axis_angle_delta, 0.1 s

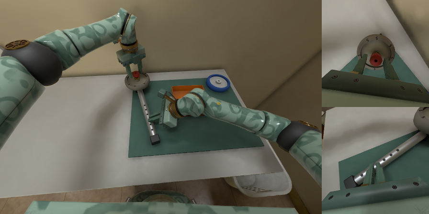R 451 46 54, 7 73 -68, 100 -9 1, 7. L 668 136 119, 0 0 -100, 65 -76 -1, 46. Base. Camera 197 1 509, 57 1 -82, 2 -100 0

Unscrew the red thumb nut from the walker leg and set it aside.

right position: 0.0 0.0 -0.3; rotation: -0.97 0.24 -0.03 0.4; gripper: 0.9
left position: 0.1 0.0 0.0; rotation: 0.00 0.00 -1.00 28.5
base: 0.0 0.0 0.0
